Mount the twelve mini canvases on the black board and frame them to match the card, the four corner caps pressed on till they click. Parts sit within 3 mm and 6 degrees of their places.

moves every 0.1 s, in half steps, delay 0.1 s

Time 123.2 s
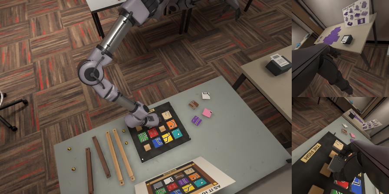C560 R492739339500600499593500537047t515516624i523578625m505578625r488543556l472540551e437620349 L629679505500600500402500521096t515512623i526395624m505394625r484394622l460398603e542670541

R424512484
R449520491502498499500
R475522498
R493516499501498502500
hold
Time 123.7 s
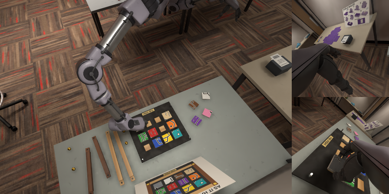C560 R474742336501600500592499540047t515516624i523578625m505578625r488543556l472540551e436621350 L629679505500600500402500521096t515512623i526395624m505394625r484394622l460398603e542670541

hold
hold
hold
hold
R503500501
hold
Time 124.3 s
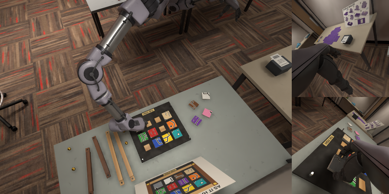C560 R474743336500600500591500541047t515516624i523578625m505578625r488543556l472540551e436622351 L629679505500600500402500521096t515512623i526395624m505394625r484394622l460398603e542670541

R501500502
hold
hold
R499504498
R501510497
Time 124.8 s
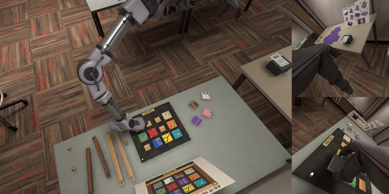C560 R474744336500600500591500541047t515516624i523578625m505578625r488543556l472540551e436622351 L629679505500600500402500521096t515512623i526395624m505394625r484394622l460398603e542670541

R502516499
R500520500
R499518498
R500514500t502513498i500493499m500494499
R500508500t501504500i500498500m500498500
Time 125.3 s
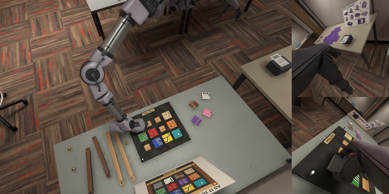C560 R474748336500600500591500541047t515516624i523578625m505578625r488543556l472540551e436627355 L629679505500600500402500521096t515512623i526395624m505394625r484394622l460398603e542670541

R500504500t500499500i500501500m500501500
hold
Ri500501500m500501500
Rt500499500i500501500m500501500
Ri500502500m500502500
Rt500499500
R500492500i500501500m500501500
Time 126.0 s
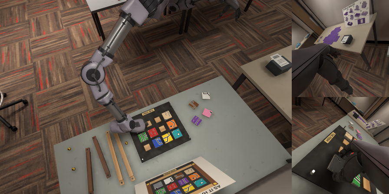C560 R474749335500600500591500541052t515513624i524581625m505581625r488543556l472540551e436629355 L629679505500600500402500521096t515512623i526395624m505394625r484394622l460398603e542670541

R504480500t500499500r500498504l500499503
R518462501500498500500r500497506l501498505
R535452505500494500500t500498500i500501500m500501500r500498506l501498505
R562464508500492500500t500495500i500504500m500504500r500499506l500499505
R589480515502488499500r500500504
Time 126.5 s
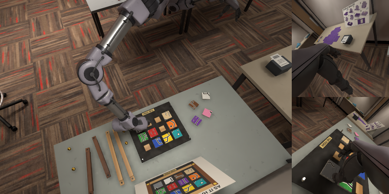C560 R482740336500600499590501544056t515511624i524582625m505582625r489540563l473537557e438619348 L629679505500600500402500521096t515512623i526395624m505394625r484394622l460398603e542670541

R607492518501486497500r500500503
R617498515499486498500l500500501
R624500517500486500500
R629500517500484500500r500500501
R631500516497484499500
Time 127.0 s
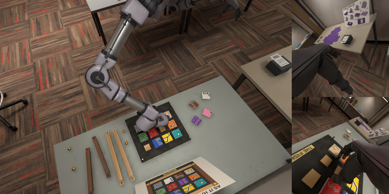C560 R514739341500600501583499556062t515508624i524585625m505585625r489540566l473538559e443638356 L629679505500600500402500521096t515512623i526395624m505394625r484394622l460398603e542671541

R630500514497484499500
R631500516500484500500
R631500516500484500500
R629500517498484501500
R620502517498484501500
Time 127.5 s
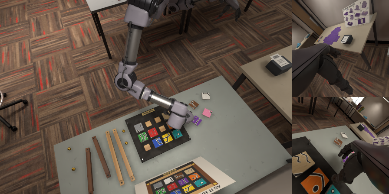C560 R550739345500600500573500568062t515508624i524585625m505585625r489540566l473538559e472663369 L629679505500600500402500521096t515512623i526395624m505394625r484394622l460398603e542671541

R606508514500486500500
R585514512500488500500
R549516508
R521514504497498499500
R507508501
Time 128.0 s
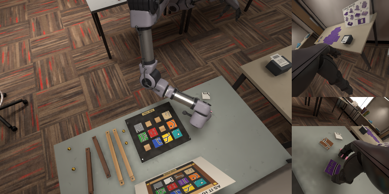C560 R569742348500600501567500574062t515508624i524585625m505585625r489540566l473538559e495668374 L630679505500600500402500521096t515512623i526395624m505394625r484394622l460398603e542671541

R502504499
R499500498500500500500
hold
R500502500
R500510500
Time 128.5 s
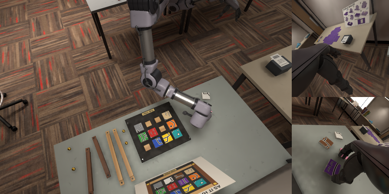C560 R569743348500600500566500575062t515508624i524585625m505585625r489540566l473538559e496668374 L629679505500600500402500521096t515512623i526395624m505394625r484394622l460398603e542670541

R500518500
R500530500
R500538500t500503500i500498500m500498500
R501536502t500506500i499495500m500495500
R501524502t500509500i499491500m500492500
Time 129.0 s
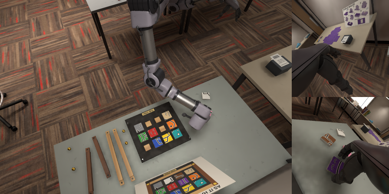C560 R569750348500600500566500575060t515509624i524584625m505584625r489540566l473538559e500668375 L629679505500600500402500521096t515512623i526395624m505394625r484394622l460398603e542670541

R500512500t500511500i499490500m500490500
R499504498t500501500i500499500m500499500
Rt501507500i500498500m500498500r500500499l500500499
Rt501514498i500495499m500496498r500500497l500500497
Rt501518497i499492499m500493498
Rt501516497r500500497
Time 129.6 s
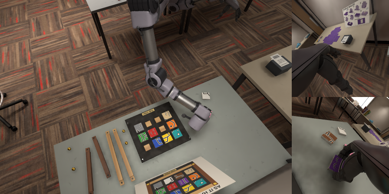C560 R569752348500600500566500575048t515516624i523579625m505579625r489540564l473538557e502668375 L629679505500600500402500521096t515512623i526395624m505394625r484394622l460398603e542670541

R500498500t501517497i499490498m500490498r500500497l500500498
R500492500l500500498
R497480499501498502500r500500497l500500498
R488460497501492502500i499491499m500491498r500500497l500501498
R474444494500486500500
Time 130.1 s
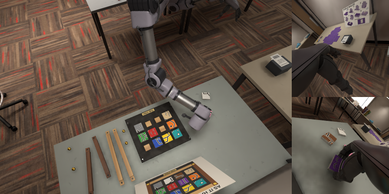C560 R569750348500600500566500575047t515516624i523578625m505578625r489540561l473538555e501668375 L629679505500600500402500521096t515512623i526395624m505394625r484394622l460398603e542670541

R444446487500470500500t502518497r500501497l500501498
R417460479500454500500
R398478474502440499500
R384494471503434501500r500501499l500501499
R376500470501430502500
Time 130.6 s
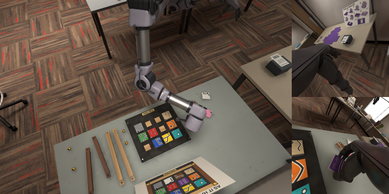C560 R549738343501600499531500595047t515516624i523578625m505578625r488541557l473539552e485664366 L629679505500600500402500521096t515512623i526395624m505394625r484394622l460398603e542670541

R377502472501430502500
R384502473501434502500r500502499l500501499
R393502474501440502500
R414510478501452502500
R443520487501466502500
